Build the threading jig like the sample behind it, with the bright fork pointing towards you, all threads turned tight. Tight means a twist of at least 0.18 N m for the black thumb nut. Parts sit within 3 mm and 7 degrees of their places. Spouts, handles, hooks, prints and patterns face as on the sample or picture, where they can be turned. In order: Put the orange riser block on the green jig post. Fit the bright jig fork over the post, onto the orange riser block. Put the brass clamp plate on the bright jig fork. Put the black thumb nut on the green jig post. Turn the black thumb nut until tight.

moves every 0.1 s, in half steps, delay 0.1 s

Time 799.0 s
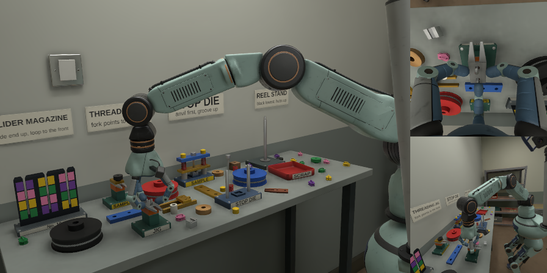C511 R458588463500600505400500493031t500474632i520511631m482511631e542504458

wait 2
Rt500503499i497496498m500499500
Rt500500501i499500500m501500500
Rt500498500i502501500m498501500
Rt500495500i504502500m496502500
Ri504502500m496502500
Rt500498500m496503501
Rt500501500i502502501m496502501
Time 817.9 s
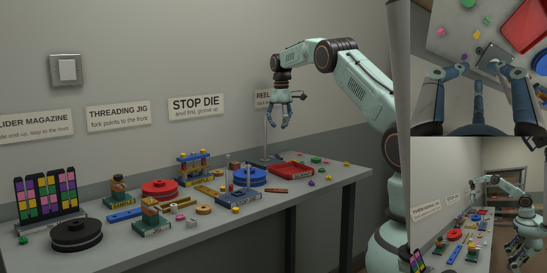C511 R576566607500600500419500442039t500473647i524513647m477513647e598497523

R499578498
R499574498
R500572500
R500558500
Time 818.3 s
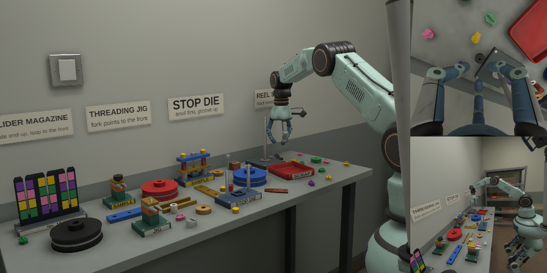C511 R576583607500600500419500442039t500473647i524513647m477513647e597499525

R500538500
R500520500
hold
hold
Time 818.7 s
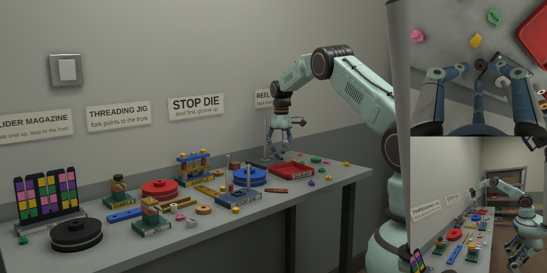C511 R576590607500600500419500442039t500473647i524513647m477513647e597502526

hold
R500508500
R500516500
R500524500
R500528500
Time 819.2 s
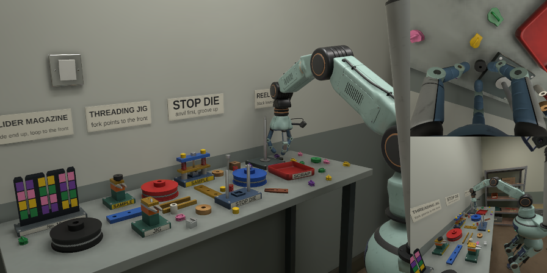C511 R576592607500600500419500442039t500473647i524513647m477513647e597502527

R500526500
R500522500
R500518500
R500512500
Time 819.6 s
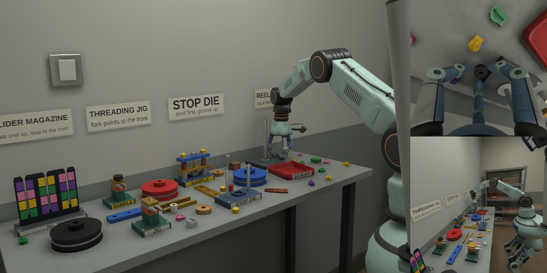C511 R576597607500600500419500442039t500473647i524513647m477513647e596504528

R500506500
hold
Ri500501500
hold
Rt500505500i496498500m505498500
